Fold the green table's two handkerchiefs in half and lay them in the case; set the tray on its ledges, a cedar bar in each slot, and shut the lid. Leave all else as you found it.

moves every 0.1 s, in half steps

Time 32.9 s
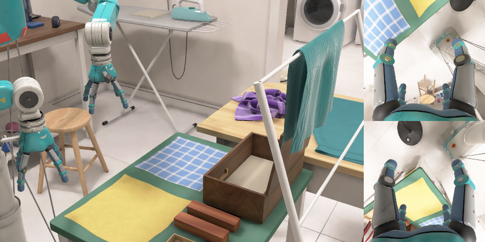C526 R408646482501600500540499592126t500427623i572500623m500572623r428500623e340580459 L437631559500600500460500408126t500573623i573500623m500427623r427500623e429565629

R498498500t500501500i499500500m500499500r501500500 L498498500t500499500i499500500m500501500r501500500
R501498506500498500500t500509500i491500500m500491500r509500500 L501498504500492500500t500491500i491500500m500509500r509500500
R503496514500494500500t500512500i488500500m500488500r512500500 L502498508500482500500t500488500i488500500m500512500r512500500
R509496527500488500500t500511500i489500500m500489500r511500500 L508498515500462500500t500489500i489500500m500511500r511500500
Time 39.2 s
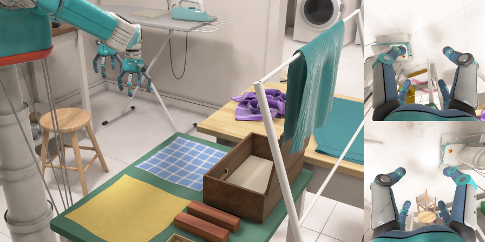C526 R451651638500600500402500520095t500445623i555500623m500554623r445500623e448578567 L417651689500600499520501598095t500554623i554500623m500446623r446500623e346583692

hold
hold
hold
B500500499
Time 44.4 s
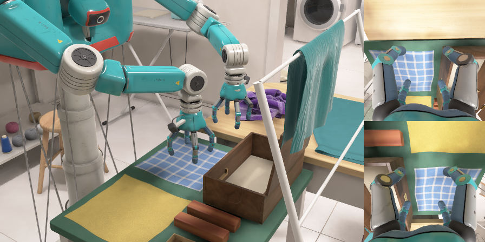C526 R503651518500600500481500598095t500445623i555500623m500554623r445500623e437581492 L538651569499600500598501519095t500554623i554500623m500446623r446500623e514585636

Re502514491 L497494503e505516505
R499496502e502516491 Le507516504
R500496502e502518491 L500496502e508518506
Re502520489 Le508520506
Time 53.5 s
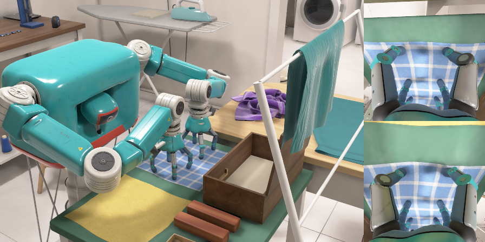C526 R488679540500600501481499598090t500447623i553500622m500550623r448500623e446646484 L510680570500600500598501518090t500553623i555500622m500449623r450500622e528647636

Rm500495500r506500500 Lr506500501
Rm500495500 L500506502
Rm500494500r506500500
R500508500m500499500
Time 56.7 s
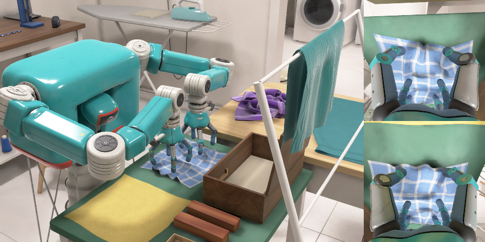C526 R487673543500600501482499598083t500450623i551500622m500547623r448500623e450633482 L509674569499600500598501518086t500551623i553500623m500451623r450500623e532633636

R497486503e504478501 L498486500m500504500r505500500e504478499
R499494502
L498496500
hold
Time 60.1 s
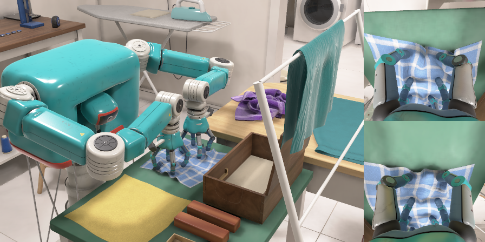C526 R487679543500600501481499598062t500463622i534500622m500538622r467500622e449635482 L508680569500600500598500518064t500536623i544500623m500459623r458500623e531634636

Rt500520495i478500493m500474492r521500493 L500510502t500482495i471500493m500527493r528500493
Rt500519496i486500496m500484495r513500496 L500508502t500486496i477500494m500519494r525500493
R496508507t500517496i491500498m500490498r510500498 L497506503t500488498i487500497m500512497
R497508505t500513497i493500499m500493499r508500499 L495508503t500489498i491500498m500509498r511500497
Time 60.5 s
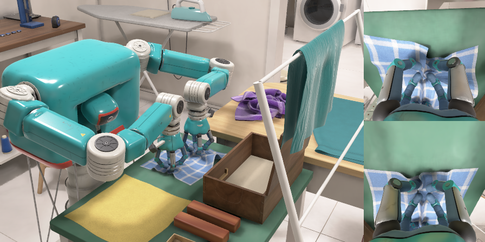C526 R487680543500600500481500598017t500482618i512500615m500512615r487500615e449635482 L509681568500600500598500518019t500519618i514500616m500486616r486500616e531635636

R496508501t500509498i494500499m500494499r508500499 L494508501t500491498i493500499m500508498r508500498
R496510501t500508498i494500498m500493498r508500498 L496510501t500492498i492500498m500508498r507500498
Rt500509498i494500499m500494498r510500498 Lt500493498i491500498m500509498r507500498
R494512501t500509497m500495498 L499512502t500493498i491500497m500509497r507500497
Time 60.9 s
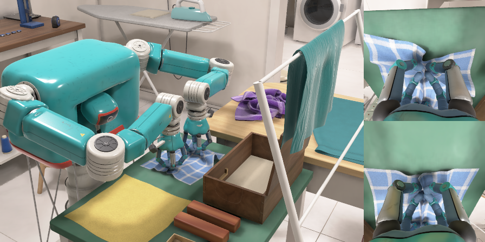C526 R488680543501600501481500598008t500486619i507500615m500507615r489500616e449635482 L508681568500600500598501518010t500512618i512500616m500489616r490500616e531635636

Rt500509497i494500498m500494498r510500497 Lt500492497i491500497m500510497r508500497
R494514501t500510496i494500497m500493497r510500496 Li490500496m500510496r509500496
Ri493500497r511500496 Lt500491496m500511496
Rt500511495m500493496 Li490500496
Ri493500496m500492496r512500495 Li490500496r510500495
R496512499i492500496 L499510502m500511495
R496504499 L499502502t500490496
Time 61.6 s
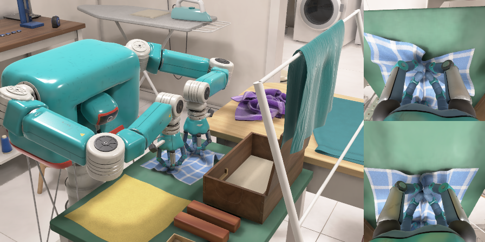C526 R488680543501600501481499598005t500488620i506500616m500507617r490500617e449635482 L508680568499600500598501518009t500512619i510500617m500489617r491500617e531635636

R498488499t500511495r512500495 L500488502502500500500t500490495i489500495m500512494
R501468496m500492495r513500494 L504466499r511500494
R505446495500500500500t500510495i492500496m500491495e504464493 L505444497500500498500t500489494i491500495m500512494r512500494
R507432494500500498500t500510495i491500495m500490495r511500494e508438492 L505430497i491500495e509448494
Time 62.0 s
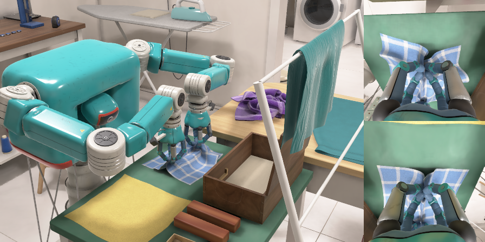C526 R488674542500600501481499598003t500490620i506500617m500507617r494500617e450631481 L509674568500600500598500518008t500511620i508500617m500490618r491500618e532631635

R506426492e507434494 L507426494500498498500m500513494e509432494
R510426489498500499500t500511494i490500494m500489493e502432493 L508426492497498497500t500489494i490500495m500513493e504436493
R515432486497500497500m500488493r510500494e501432496 L514432488497500497500t500488494r513500493e502436493
R527444477497498495500e499448496 L524444482497500495500i490500494m500514492e500446492
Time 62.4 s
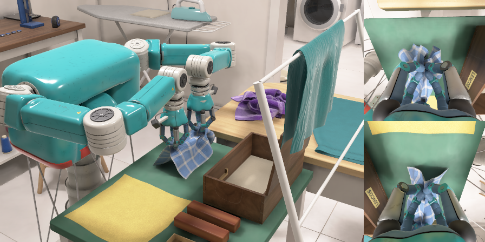C526 R492657539502600499481501598003t500490620i506500617m500507618r495500617e451616480 L512657565502600498598498519007t500511621i508500618m500490619r491500618e533617634

R539458466494498493500t500511494 L535458473496498493500i489500494
R553470454494498491500i489500494 L546470462493498489500t500487493m500515492r514500492
R558482451493498489500r510500494 L554480458493498487500
R554486452491498490500t500512493i489500493m500487492 L550486459493498489500i488500493r515500491
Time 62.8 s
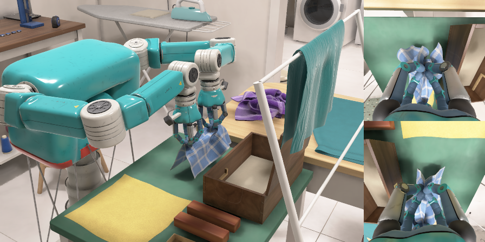C526 R503652529509599495480507598003t500490620i505500618m500507618r495500617e450610479 L523652557510599494597492521007t500511621i508500618m500490619r491500619e533612630

R544490460492498492500r511500493 L539490468494498491500t500486492m500516491
R530494472494498493500 L528494479496498493500
R517496484i488500492 L516496488
L505496495r516500491
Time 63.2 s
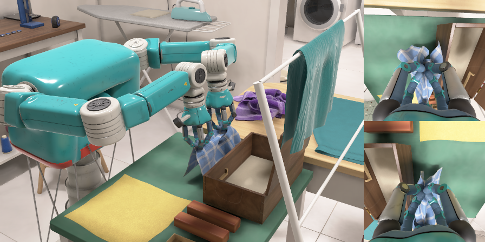C526 R509651524512599491479511597003t500491620i505500618m500507618r496500617e450609479 L529651553514599492597488522007t500511622i507500618m500490620r491500619e533611626

R500496500500500498500 L500496500500500498500i487500492
hold
Lm500517490r516500490
L498498500
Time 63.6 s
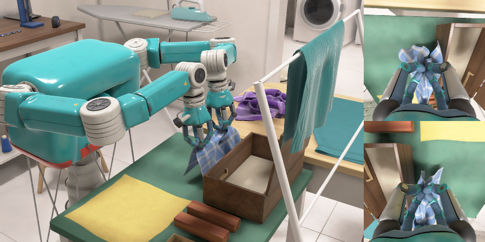C526 R510650524513599491479511597003t500491620i505500618m500507618r496500617e450609479 L529651553514599492597488522007t500511622i507500619m500490620r491500620e533611626

hold
hold
hold
hold
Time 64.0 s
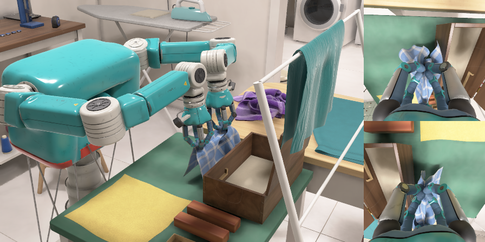C526 R510650524513599491479511597003t500491620i505500618m500507618r496500617e450609479 L529651552514599492597488522007t500511622i507500619m500490620r491500620e533611626

hold
hold
hold
hold
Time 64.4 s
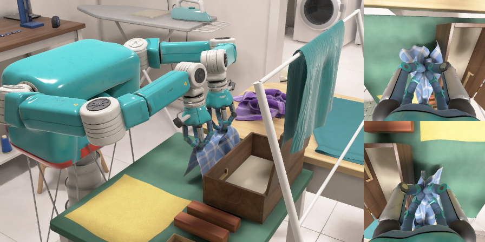C526 R510651524513599491479511597003t500491620i505500618m500507618r496500617e450609479 L529651552514599492597488522007t500511622i507500619m500490620r491500620e533611626

hold
hold
hold
hold
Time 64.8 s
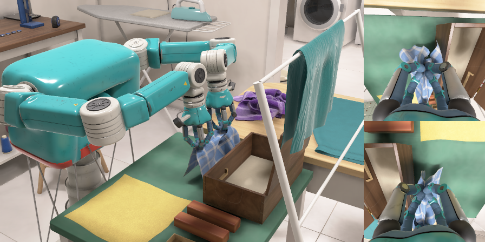C526 R510651524513599491479511597003t500491620i505500618m500507618r496500617e450609479 L529651552514599492597488522007t500511622i507500619m500490620r491500620e533611626

hold
hold
R507498496498500499500 L507496496498500499500
R518498489497500495500 L518496489497500495500
R530496480494500491500 L532498480496498491500
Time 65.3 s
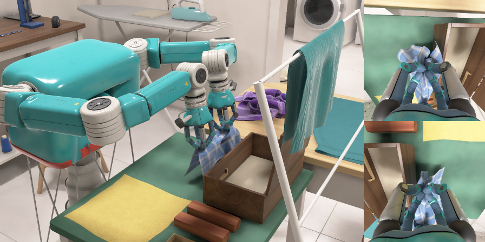C526 R511651523514599490479513597003t500491620i505500618m500507618r496500617e450609480 L530651552515598491597487522007t500511622i507500619m500490620r491500620e533611626

R542496471491500488500 L542498471495498487500
R553500464488502484500 L553502464492500483500
R558506461488500484500 L561508463491500482500
R558514461488500484500 L561516463491498482500
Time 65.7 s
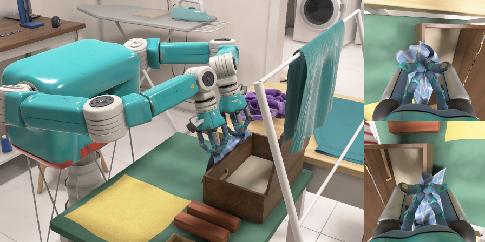C526 R523651515524595482481523596003t500491620i505500618m500507618r496500617e452608482 L543652544527595486594477524007t500511622i507500619m500490620r491500620e532612622

R555520464488500484500 L555522464492498483500
R550528469490500486500 L550528467492500483500
R546532470490500486500 L546530470490500484500
R541536474490500486500 L541534474490500486500
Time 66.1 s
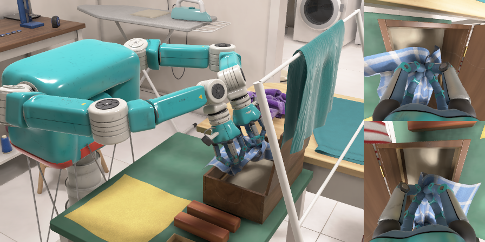C526 R535658507534591475484532594003t500491620i505500618m500507618r496500617e453612485 L554658536538590481591467526007t500511622i507500619m500490620r491500620e532615618

R537536476490500486500 L537536476493500487500
R532536480493500487500 L532536480493500487500
R529532483493500489500 L526534481493500489500
R523528486494502491500i488500492e506512515 L523528486496500491500t500485492
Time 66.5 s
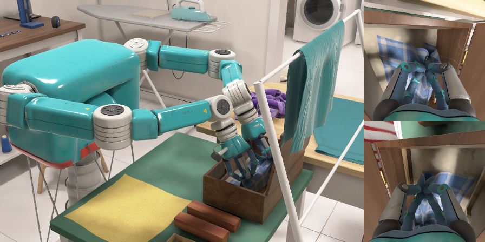C526 R543666502542586470488538592003t500491620i506500618m500507618r496500617e455617488 L562666531546586476588461528007t500511622i507500618m500490620r491500620e531621616

R520526489496502493500 L519524487496500493500
R516522490497500495500 L516522490497500495500t500485491
R514522490497500497500 L514522490497500495500m500518489r517500489
R513516493497500497500 L512518491i487500491
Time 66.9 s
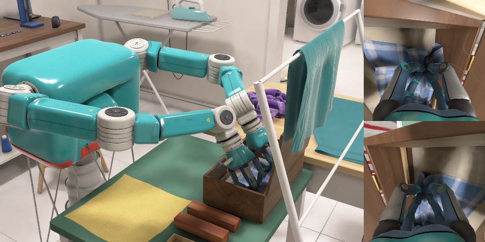C526 R547672500545583467490541591003t500491620i506500618m500507618r496500617e456620491 L567672528550583474586458529007t500510622i507500619m500490620r491500620e530624613

R509512494497500497500 L511512493497500497500
R507510496 L507508496
R505506497500500498500 L503506497
hold
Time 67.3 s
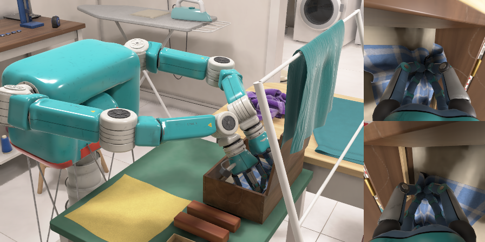C526 R549674499546582466490542590003t500491620i506500618m500507618r496500617e456622493 L569675527551582473585457530007t500510622i507500618m500490620r491500620e530626612

hold
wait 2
Rt500508495i491500494m500490494r507500495 Lt500488493i490500494m500514492r513500492
R498494500t500497500i504500501m500503501r494500502 L499494502t500501497i503500500m500501498r500500498
Rt500485502i518500504m500516504r481500505 Lt500514500i516500504m500487502r486500502
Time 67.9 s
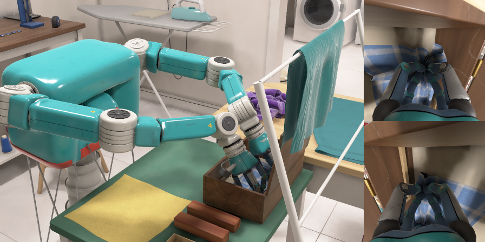C526 R549674498547582466490542590005t500490621i506500618m500508619r495500618e456622493 L569675527551582473585457530008t500511622i507500619m500490620r491500620e530626612

R497492503t500483503i521500505m500520505r478500506 L498492500t500517501i520500504m500483503r482500503
R495488503t500485502i519500504r482500504 L494488501t500516502i519500504m500482503r482500504
R493482504t500493501i510500502 L493482504t500507501i511500502m500490502r490500502
R491474506m500504500 L489474507i504500501
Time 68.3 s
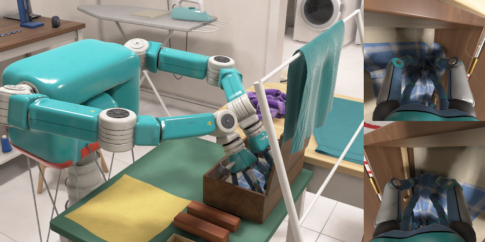C526 R549673499547582466490543590038t500473623i525500623m500525623r475500623e456621492 L568673527551582473585457530039t500527623i525500623m500474623r475500623e530625613

R487466507 L488466509
R482460509500500502500 L484458512
R478454510503500503500 L481454515501500504500
R472448511505498505500 L479448522502500508500
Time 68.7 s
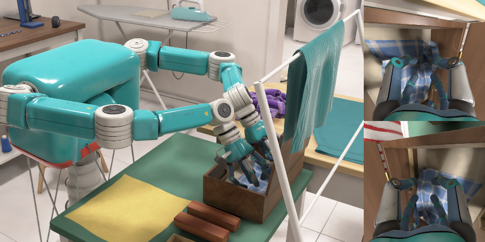C526 R545664501546583467490542590042t500472623i527500623m500528623r473500623e455616488 L565665530550582473586458530042t500528623i528500623m500472623r472500623e531621616

R465446509508498506500 L477446530504500509500
R456442507511498510500 L474440535505502513500e507462527
R450438508514498515500 L473440540507502519500e505460530
R448438506515498519500 L472438544509502520500
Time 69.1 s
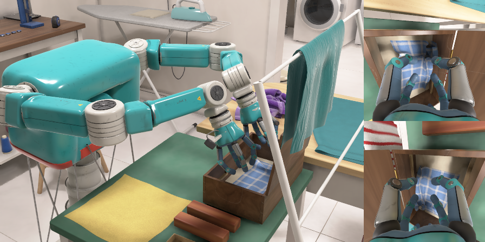C526 R536653502540588475486533593042t500472623i527500623m500528623r472500623e451610481 L559653537541588476590465527042t500528623i528500623m500472623r472500623e532613621

R450440506513500519500 L474440545510502522500
R453446503513500519500e489464488 L477448541512502522500
R459456502513500518500e491470490 L482456535511500518500
R471468501509500512500 L487468524508500515500
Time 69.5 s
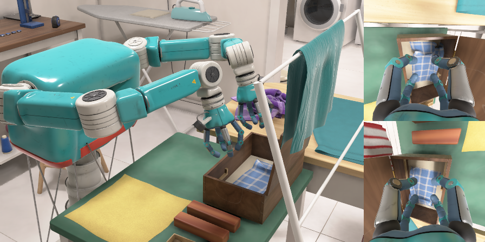C526 R526641503527595484481522596042t500472623i527500623m500528623r472500623e448603478 L554642546527595482594477524042t500528623i528500623m500472623r472500623e532607625

R482482500507500511500 L492482516507500511500
R492486500 L498486509
L497492505
hold
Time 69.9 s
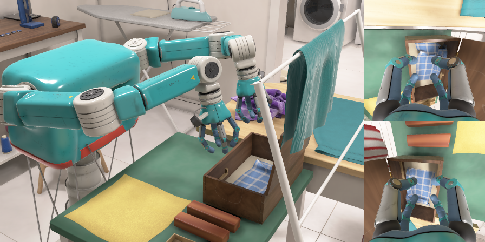C526 R523639503523596487480518596042t500472623i527500623m500528623r472500623e448602477 L553640548523596485595481524042t500528623i528500623m500472623r472500623e532606626

hold
hold
L498498500
hold
L498500500
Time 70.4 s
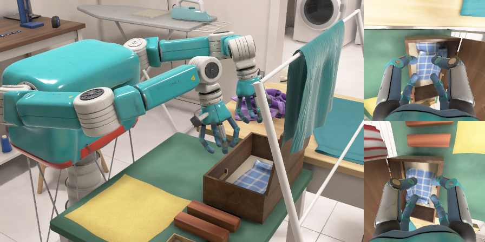C526 R524640503523596486480518596042t500472623i527500623m500528623r472500623e448602477 L553640548523596485595481524042t500528623i528500623m500472623r472500623e532606625

hold
hold
hold
R488496503500500502500t500492500i509500500m500508500r491500500 L501502496502500501500t500504500i504500500m500496500r496500500
R477494506501500504500t500486500i514500500m500514500r486500500 L503506489503500505500
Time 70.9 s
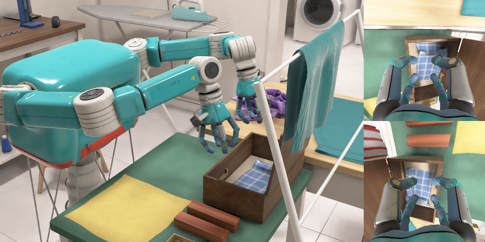C526 R523639504522597487480518596044t500471623i529500623m500529623r471500623e448602477 L553641548522596486595481524043t500528623i528500623m500472623r472500623e532606625

R461492509503500505500 L506514482506500509500
R446490515506500509500 L506522476509500512500
R432490519507500511500 L509530471510500516500
R424492518507500513500 L511536469510500516500
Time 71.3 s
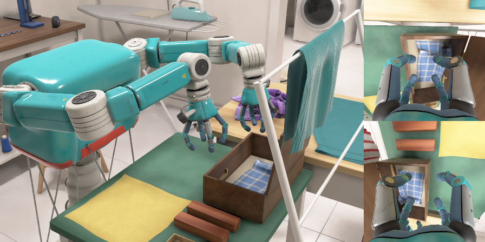C526 R512638506517598490479513597069t500459623i541500623m500541623r459500623e444602472 L555646543513599492597489523050t500532623i531500623m500468623r468500623e531608615

R424494518507500513500e474494469 L510540473510502514500
R428496518507500513500e470482470 L505544480509502510500
R430500515507500513500e473484474 L503546489506500509500
R433504512507500513500 L503546495503500505500
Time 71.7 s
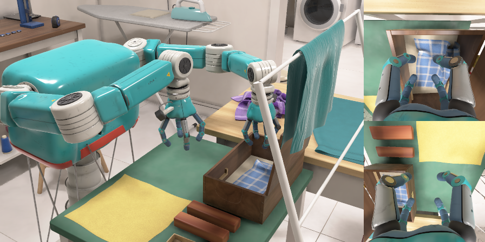C526 R496638510508600495478506597069t500458623i541500623m500541623r459500623e438599465 L557656538503600498598497521050t500532623i531500623m500468623r468500623e528612605

R439506511507500513500 L501544498503500503500
R449504510506500509500 L500538498503500503500
R463502509504500507500 L500526498501500504500
R477498506 L500514500
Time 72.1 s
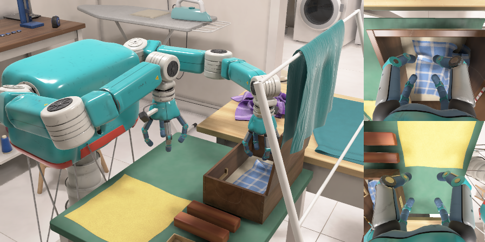C526 R485640512501600500478501598069t500458623i541500623m500541623r459500623e435601461 L557665538500600500598500521050t500532623i531500623m500468623r468500623e527616603

R488498503500500502500
R496498501 L498498500
hold
hold
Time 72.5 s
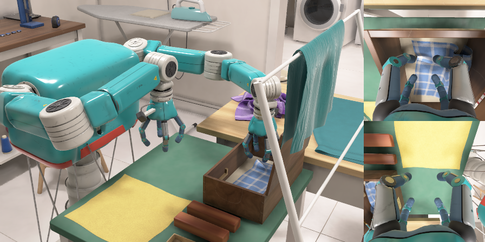C526 R483640512500600500478500598069t500458623i541500623m500541623r459500623e434601461 L557666538500600500598500521050t500532623i531500623m500468623r468500623e527617603

hold
hold
hold
L499496502
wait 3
L500502500
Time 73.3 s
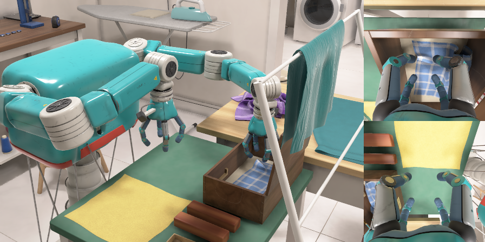C526 R484640512500600500478500598069t500458623i541500623m500541623r459500623e434601461 L557666538500600500598500521050t500532623i531500623m500468623r468500623e527617603

L500512502
L500524502
L502532501502500500500
L502536501
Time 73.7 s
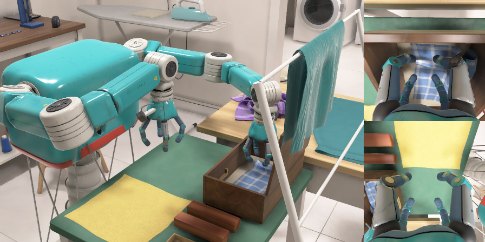C526 R484640512500600500478500598069t500458623i541500623m500541623r459500623e434601461 L558671538500600500598500522050t500532623i531500623m500468623r468500623e527619603

L500536502
L500530502
L500520502
L498514500
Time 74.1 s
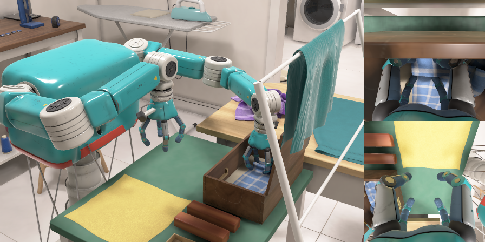C526 R483640512500600500478500598069t500458623i541500623m500541623r459500623e434601461 L558677538500600500598500521049t500532623i531500623m500469623r469500623e526622602

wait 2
L499510502
Lr499500501
Lm500499501
hold
Li501500501
hold
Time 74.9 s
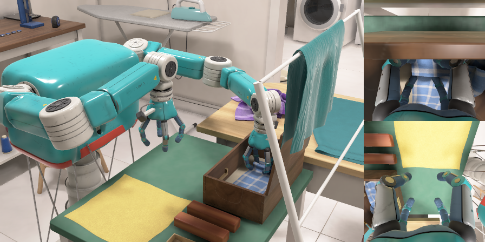C526 R483640512500600500478500598069t500458623i541500623m500541623r459500623e434601461 L558677538500600500598500521049t500532623i531500623m500469623r469500623e526622603

Lr498500501
hold
Lt500495500i496500500m500504500r504500500
hold
Li495500500
Lt500495500i496500500m500504500r504500500
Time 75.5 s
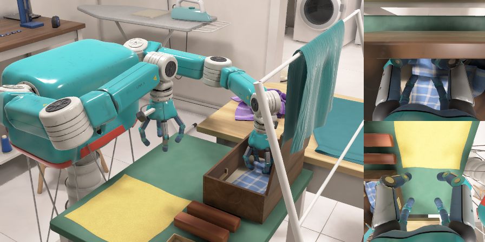C526 R483640512500600500478500598069t500458623i541500623m500541623r459500623e434601461 L558677538500600500598500521042t500527623i528500623m500472622r472500623e526622603

Li496500500r504500500
Lt500496500i496500500m500504500
Lt500496501i496500501m500503501r504500501
L499510502t500496501i496500501m500503501
Lt500496501i496500501m500503501r504500501
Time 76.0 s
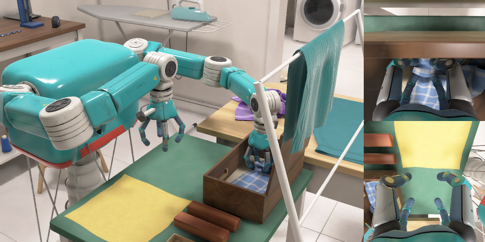C526 R483640512500600500478500598069t500458623i541500623m500541623r459500623e434601461 L558677538501600500598499521032t500521623i524500623m500476623r476500623e526622603

L499512502t500495500i495500500m500504500r505500500
Lt500494500i495500500m500504500r505500500
Lt500494500i495500500m500504500r505500500
L499510502t500495500i495500500m500504500r505500500
